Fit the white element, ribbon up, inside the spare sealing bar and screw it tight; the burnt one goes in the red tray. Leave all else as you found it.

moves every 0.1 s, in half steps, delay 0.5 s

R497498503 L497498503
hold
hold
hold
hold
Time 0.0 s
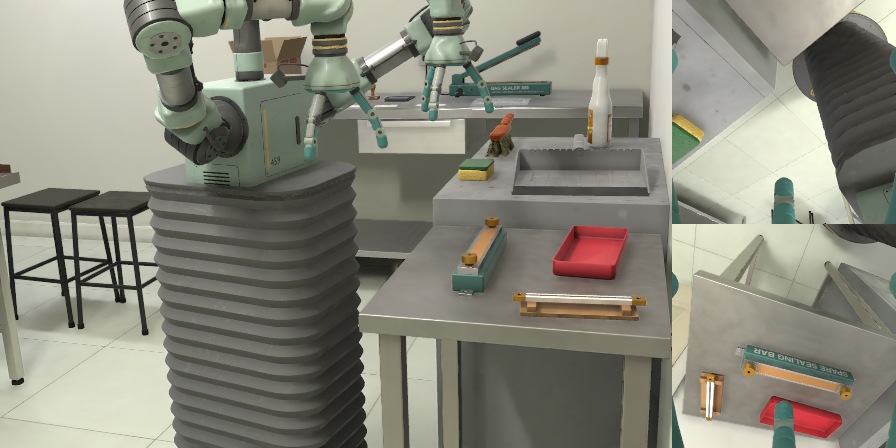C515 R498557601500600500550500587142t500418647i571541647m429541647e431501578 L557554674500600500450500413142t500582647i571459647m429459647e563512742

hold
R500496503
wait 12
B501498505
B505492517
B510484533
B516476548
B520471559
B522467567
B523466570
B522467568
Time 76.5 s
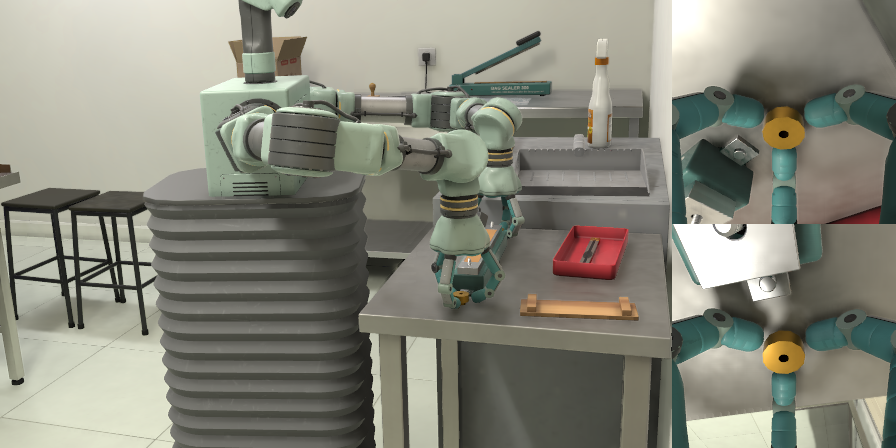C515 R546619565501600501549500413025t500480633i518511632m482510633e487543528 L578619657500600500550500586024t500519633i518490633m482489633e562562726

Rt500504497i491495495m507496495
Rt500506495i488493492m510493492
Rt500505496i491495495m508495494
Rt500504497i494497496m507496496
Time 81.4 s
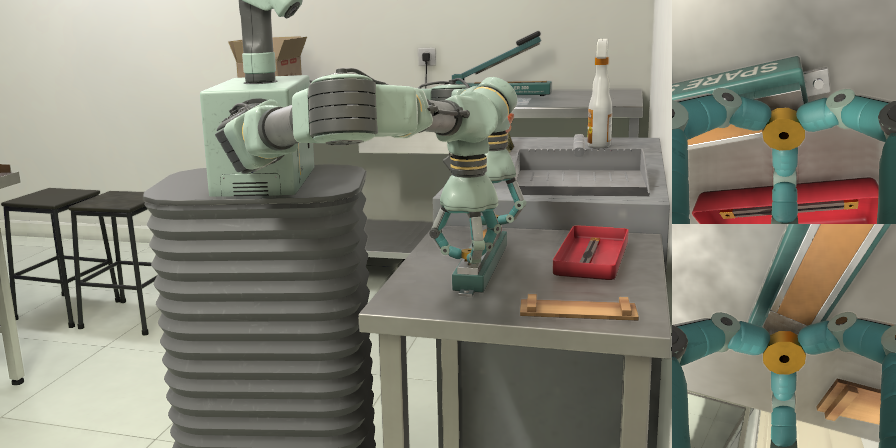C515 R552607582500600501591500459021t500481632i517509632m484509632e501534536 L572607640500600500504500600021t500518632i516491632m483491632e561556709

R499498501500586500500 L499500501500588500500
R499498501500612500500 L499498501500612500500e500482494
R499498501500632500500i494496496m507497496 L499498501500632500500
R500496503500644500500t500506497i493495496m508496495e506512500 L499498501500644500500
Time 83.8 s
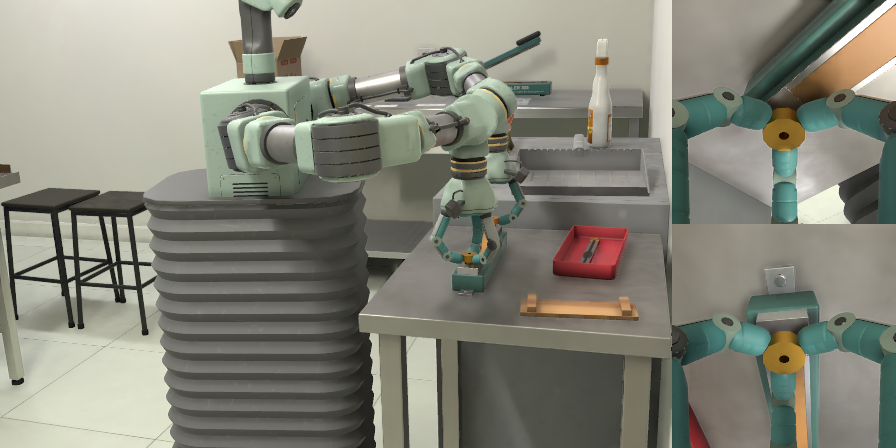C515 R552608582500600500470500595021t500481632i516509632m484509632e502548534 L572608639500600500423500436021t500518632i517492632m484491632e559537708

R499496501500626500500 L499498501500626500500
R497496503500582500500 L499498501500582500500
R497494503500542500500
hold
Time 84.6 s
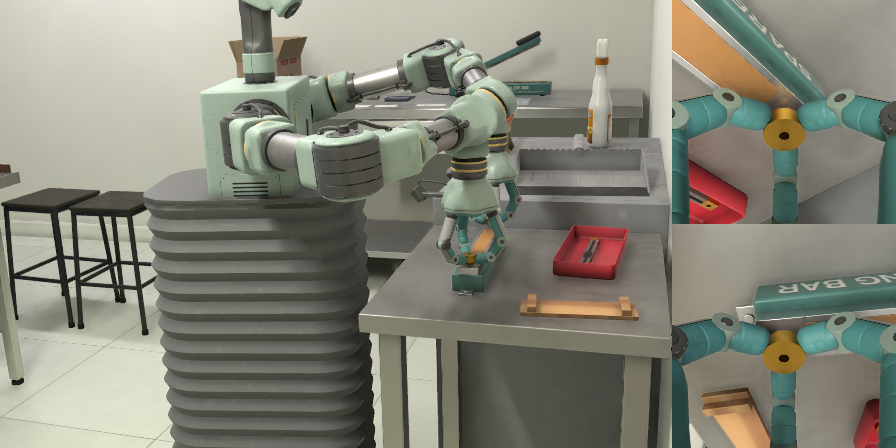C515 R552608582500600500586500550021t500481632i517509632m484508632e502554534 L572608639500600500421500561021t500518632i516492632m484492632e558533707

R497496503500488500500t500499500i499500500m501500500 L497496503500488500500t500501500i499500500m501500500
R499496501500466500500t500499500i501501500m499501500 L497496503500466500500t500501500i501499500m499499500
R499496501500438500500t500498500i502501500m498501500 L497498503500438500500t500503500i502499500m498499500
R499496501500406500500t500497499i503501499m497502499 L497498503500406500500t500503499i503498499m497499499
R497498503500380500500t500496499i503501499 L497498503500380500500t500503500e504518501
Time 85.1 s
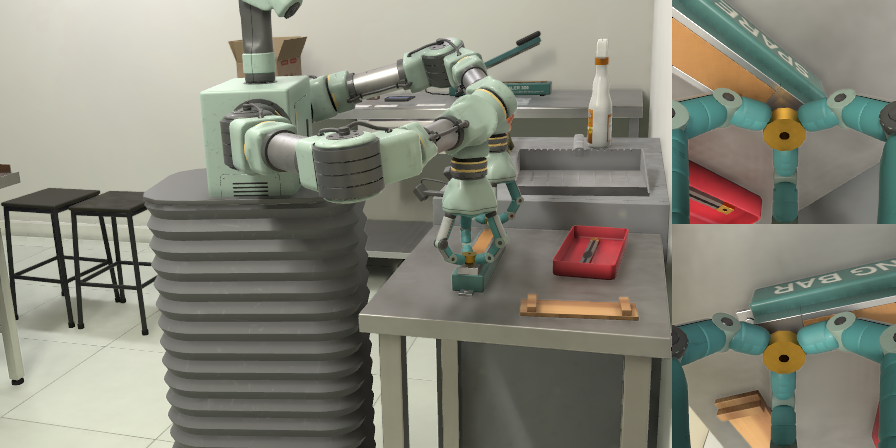C515 R552608582500600500589500547021t500481632i517509632m484508632e502554534 L572608639500600500423500564021t500519632i516492632m484492632e558533707

R497498503500364500500t500498500i503501500 L499498504500366500500m497499500
R497498503500358500500m498501500 L499498504500358500500i501499500
R497496503499354499500t500500501 L499498501499356499500i501499501
R497496503500354500500i500501500m499501500 L499498501499354499500t500501500i501499501m500499500
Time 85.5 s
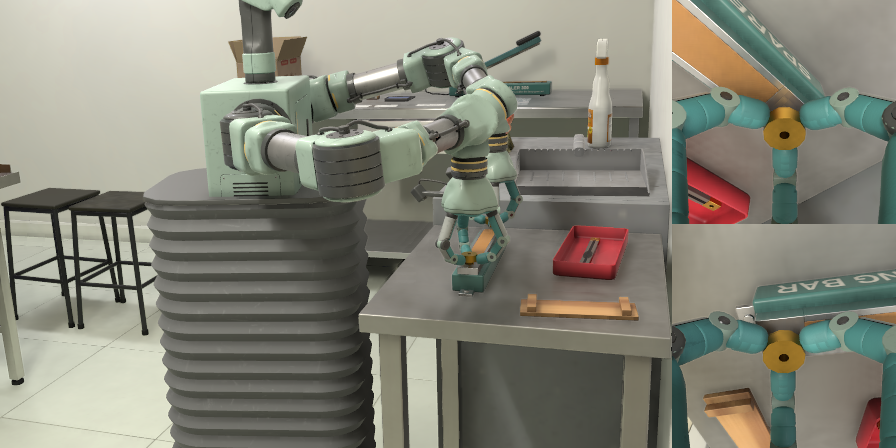C515 R552608582500600500577500564026t500479632i518510633m482509633e502553534 L572608639500600500412500547025t500521632i518491632m482490633e558533707

R497496503500354500500e504478504 L497498503500354500500i501499501
R499498501500354500500 L497498503500354500500m500499500
R499496501500354500500 L497496503500356500500e504522499
R499498501500352500500 L497498503500356500500
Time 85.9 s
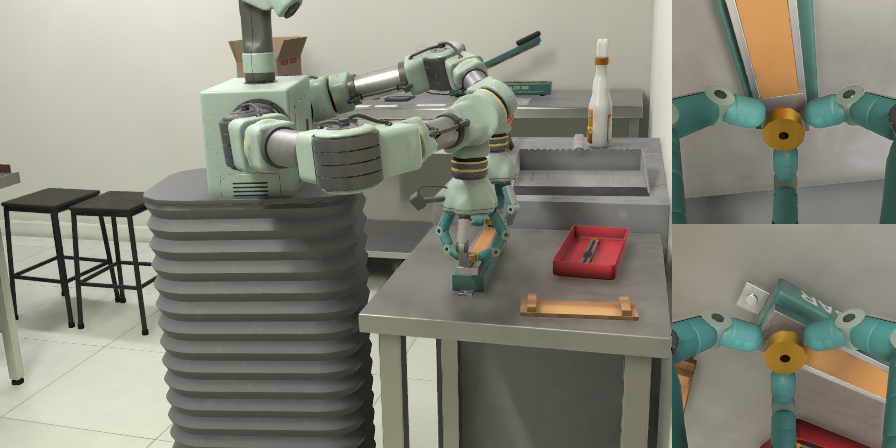C515 R552608582499600500515500599031t500476632i521511632m480511632e502550534 L572608640500600501403500477031t500524632i520489632m479489632e559536708

R497496503500352500500 L497496503500356500500
R497496503501352499500e501478504 L497498503500354500500t500500501
R497496503501354499500 L499496501500354500500
R497496503501354499500 L499498501501354499500e503526500
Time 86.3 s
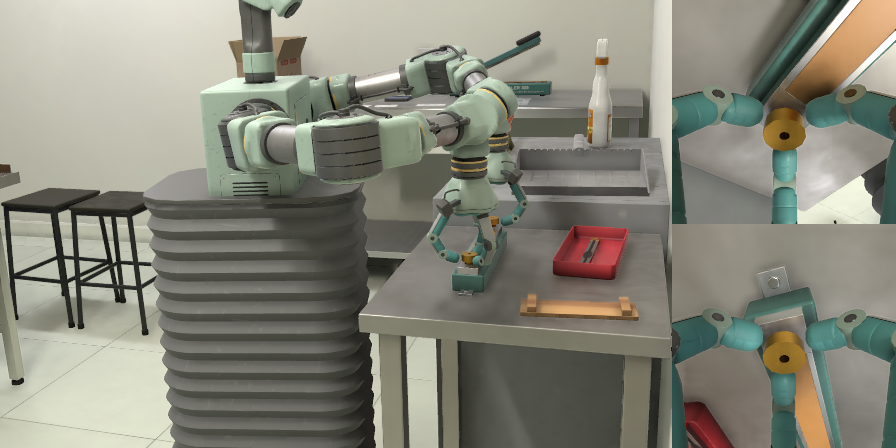C515 R552608582499600500440500580032t500476633i521512632m479512632e502546534 L572608639500600500448500414032t500524632i521488633m479488632e560538708

R499498501499354499500 L499498501501356499500
R497498503499354499500 L497498503501356499500
R500496503499354499500 L497496503500356500500
R497496503500354500500 L497498503499354499500
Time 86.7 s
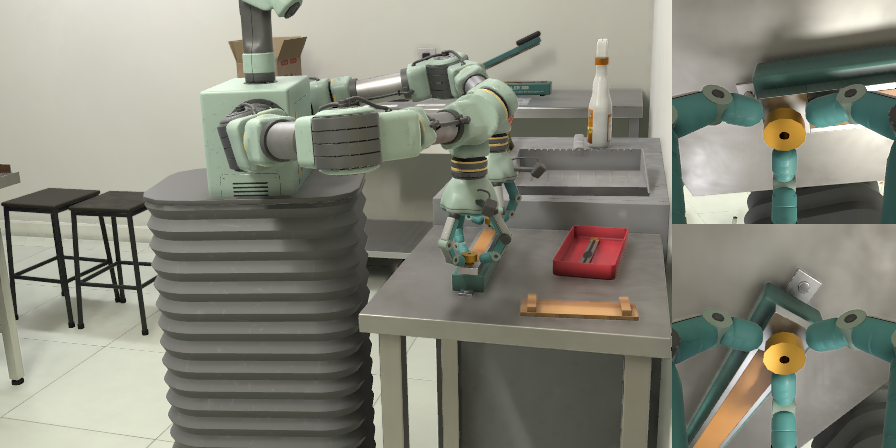C515 R552608582500600500400500502032t500476633i521512632m479512632e501543535 L572608639499600500534500406032t500524633i521488633m479488632e560541709

R499496501500352500500 L497498503500354500500
R499496501500352500500e503480506 L497498503500354500500e503536497
R499498501500354500500 L497498503500356500500
R499496501500354500500 L499498501500356500500
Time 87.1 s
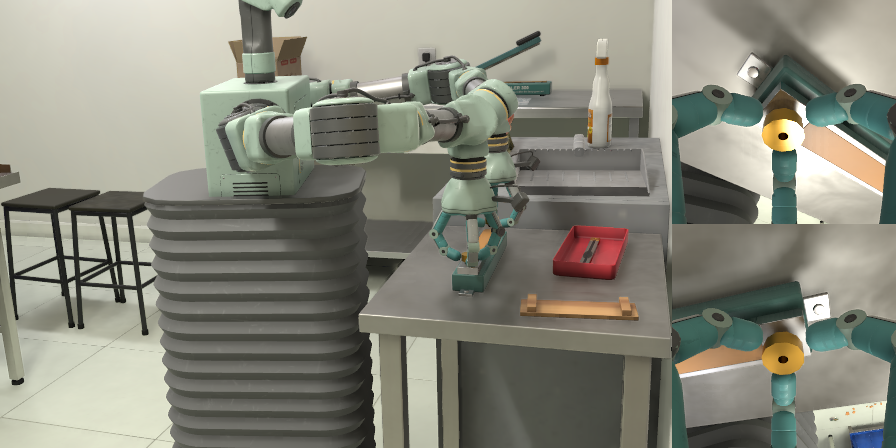C515 R552608582500600500422500437032t500476633i521512632m479512632e501540535 L572608639500600500586500449032t500524633i521488633m479488632e561545709

R497498503500354500500 L497498503500356500500
R497496503500352500500 L499496501500354500500
R497498503500352500500 L497498503500354500500
R497496503500354500500 L497498503500354500500
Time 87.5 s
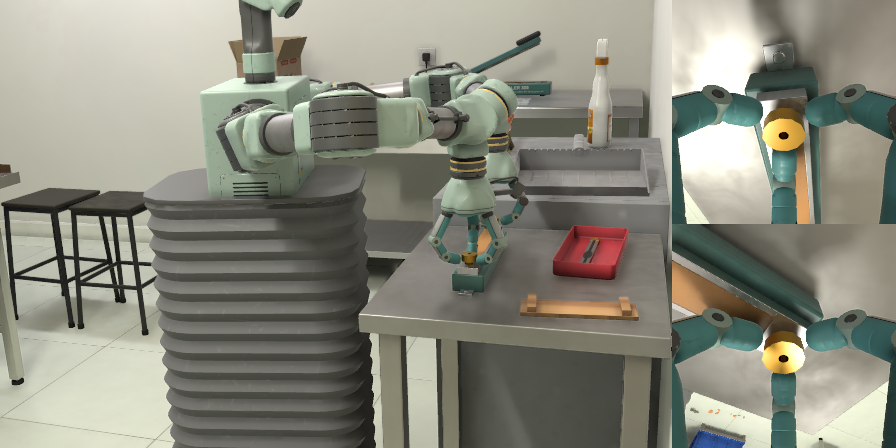C515 R552608582500600500501500400032t500476633i521512632m479512632e501538535 L572608639500600500593500535032t500524633i521488633m479488632e561549709

R499496501500354500500 L497498503500356500500
R499496501500360500500e506482509 L497496503500362500500e497538489
R499498501500398500500 L497498503500400500500
R497498503500440500500 L499498501500442500500
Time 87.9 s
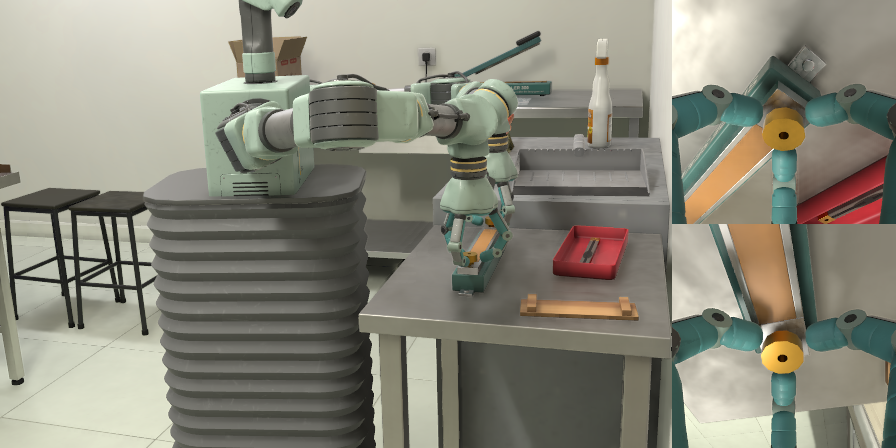C515 R552608582500600500573500432032t500476633i521512632m479512632e501535536 L572608639500600500540500592032t500524633i521488633m479488632e561554709

R497498503
hold
hold
hold
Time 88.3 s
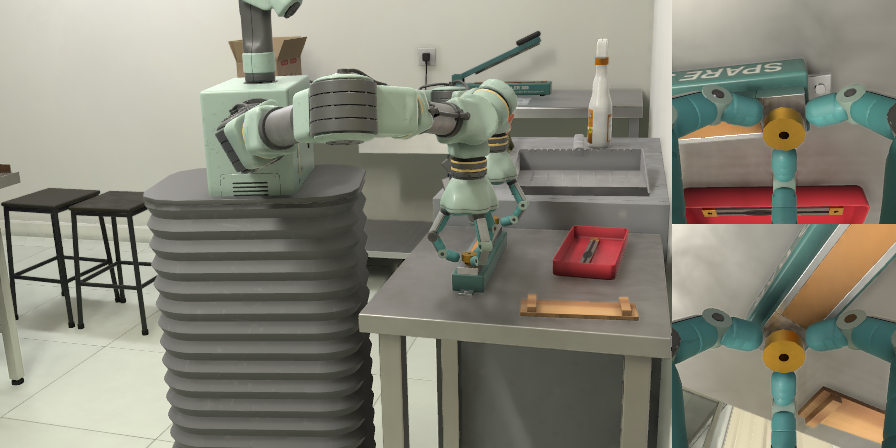C515 R552608582500600501600500499032t500476633i521512632m479512632e501533537 L572608639500600500468500595032t500524633i521488633m479488632e561560708

R499496501499504499500t500504500i497498500m503498500 L497496503500504500500t500496500i496502500m503502500
R499496501499512499500t500505500i496498500m504498500 L497496503500510500500t500495500m504502500
R497496503500534500500t500505500i496498500 L497496503500534500500t500495500i495502500m504502500
R497496503500562500500t500504500i496498500m504498500 L497498503500560500500t500496500i495502500m504502500
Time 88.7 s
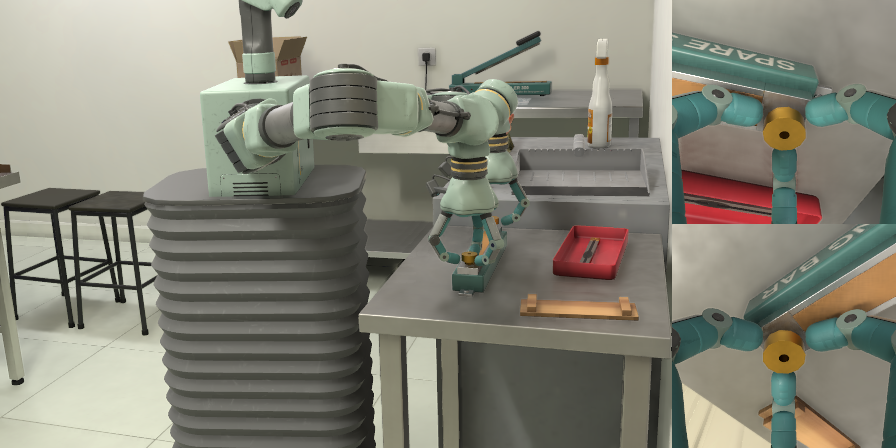C515 R552608582500600501599500510032t500476633i521512632m479512632e501532537 L572608639500600500459500591032t500524633i521488633m479488632e561561708

R500498503500594500500t500498500i500500501m504498500 L500498503499594499500t500502499i495502500m500499500
R500498503500620500500t500500499i497498499m502499499 L500498503500618500500t500497497i495504496m506503497
R499498501500636500500t500506496i491495494m508495495 L500498503500634500500t500492494i490507491m511506492
R497498503500644500500t500511494i486493490m512493491 L500498503500640500500t500489494i487508489m514508490
